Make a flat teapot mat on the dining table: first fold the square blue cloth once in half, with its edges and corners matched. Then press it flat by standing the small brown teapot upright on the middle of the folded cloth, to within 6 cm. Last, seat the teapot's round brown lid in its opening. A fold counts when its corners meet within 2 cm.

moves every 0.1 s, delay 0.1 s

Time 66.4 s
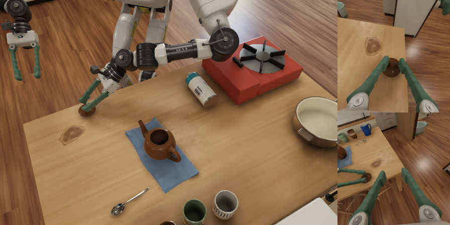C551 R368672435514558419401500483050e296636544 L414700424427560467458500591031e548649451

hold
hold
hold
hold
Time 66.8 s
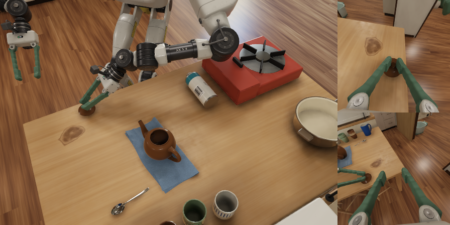C551 R368672435514558419401500483050e296636544 L414700424427560467459500591014e548649451

hold
L500498500
L500489500
L500479500
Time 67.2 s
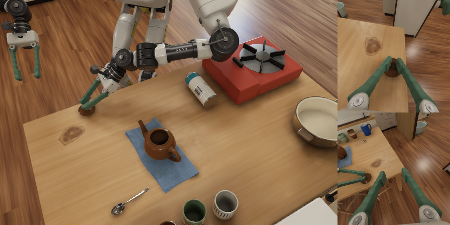C551 R368672435514558419401500483050e296636544 L414700424427560467458500591014e549648450

L500474500
L500475500
L500485500
hold
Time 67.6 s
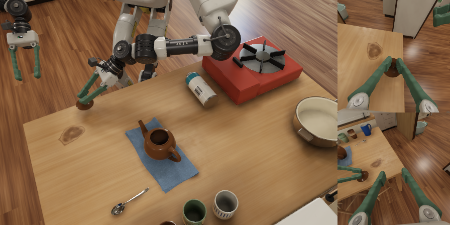C551 R368672435514558419401500483050e296636544 L414690424427560467458500591014e548644447

L500500500
hold
L502498499
L508492497
L515483494
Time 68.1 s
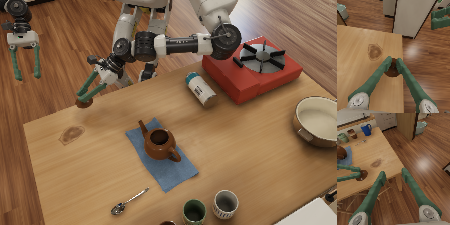C551 R368672435514558419401500483050e296636544 L415688424427560467458500591014e550643447

L526474490e522475497
L534469487500499499500e529470499
L542472484500494499500e533473505
L547480482500490500500e535479511
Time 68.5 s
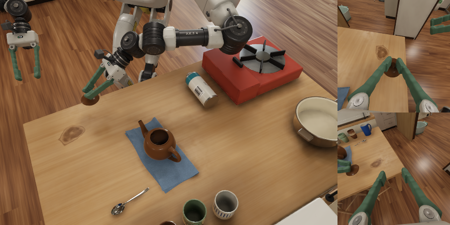C551 R368672434514557419401500483050e296636545 L427677419428560465457500590014e561632447

L551489480500487500500e536484516
L552494479500484500500e534487518
L553496479500483500500
L553497479500483500500
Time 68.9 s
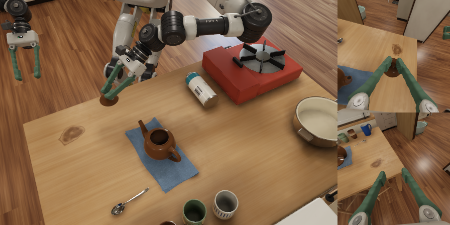C551 R368672434514557419401500483050e296636545 L448673410437560451439500579014e576626455

L553497479500483500500
L553497479500483500500
L552497480500484499500
L549497481500484499500
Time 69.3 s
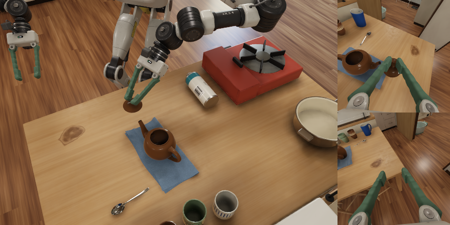C551 R368672435514558419401500483050e296636545 L471672401450560438422500562014e587620463

L540497485500487500500e514487512
L528498489499491500500e511490509
L515499494499495499500
hold
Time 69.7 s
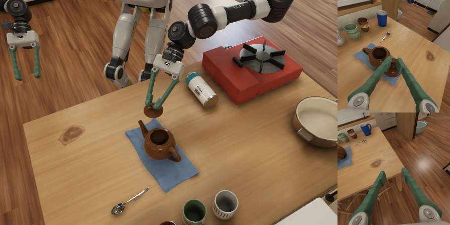C551 R368672435514558419401500483050e296636545 L486670395461560430413500549014e592617467

hold
hold
L501501490
L504502478
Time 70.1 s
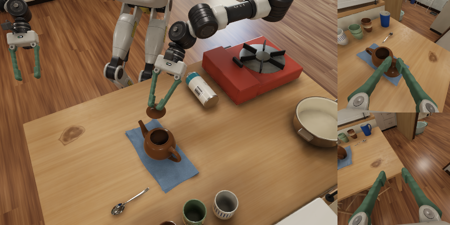C551 R368672435514558419401500483050e296636544 L486671394462560430412501548014e591617466

L506503467
L506504461
L506505462
L505507469
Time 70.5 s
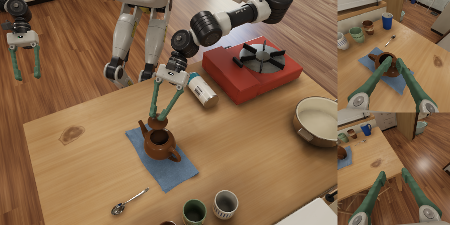C551 R368672435514558419401500483050e296636544 L489672380462560430412501548014e589619464

L503510482
L502513494
L501513499
L500511500
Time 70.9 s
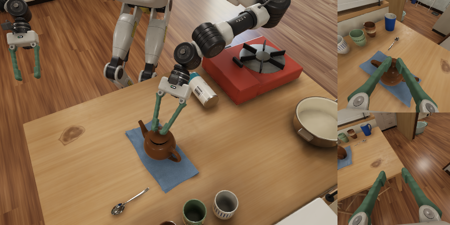C551 R368672435514558419401500483050e296636544 L490677373462560430412501548014e587621463

hold
hold
hold
L500501501501500500526
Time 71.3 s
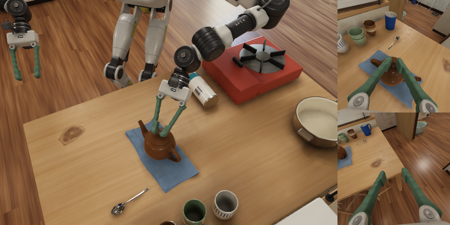C551 R368672435514557419401500483050e296636544 L490678373462560429412501548014e587622464

hold
L500501500
L500499501500500500500
L502489504
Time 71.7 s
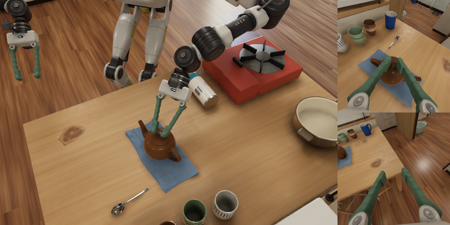C551 R368672435514558419401500483050e296636544 L490679373462560430412500548036e587622463

L505478509500500500515
L509467517
L513461525500500500516
L515459529e518472516
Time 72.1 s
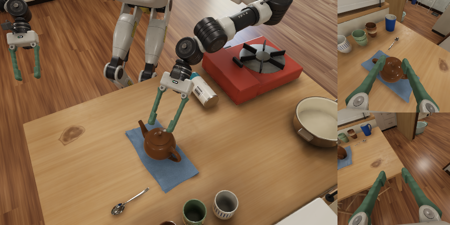C551 R368672434514558419401500483050e296636545 L492668378462560429412501548053e592615467

L515461529500500500512
L512469523
L509479516
L505489508
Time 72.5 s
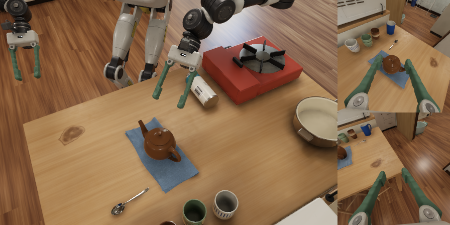C551 R368672435514557419401500483050e296636545 L498653389462559429412501548070e598606473

L502496503501500500500
hold
hold
hold
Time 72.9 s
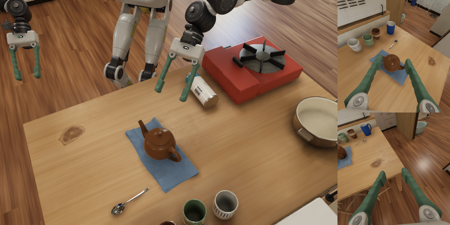C551 R368672435514558419401500483050e296636544 L499651391462560430412500548070e598606474

hold
hold
hold
hold
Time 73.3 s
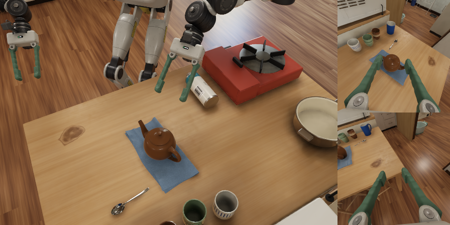C551 R368672435514558419401500483050e296636544 L499651391462560430412500548070e598606474

hold
hold
hold
hold
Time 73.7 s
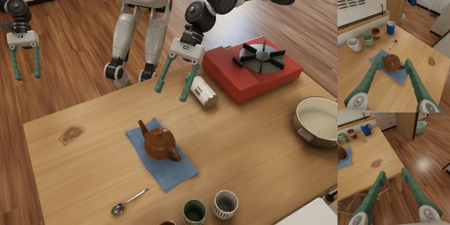C551 R368672435514558419401500483050e296636544 L499651391462560430412500548070e598606474

done
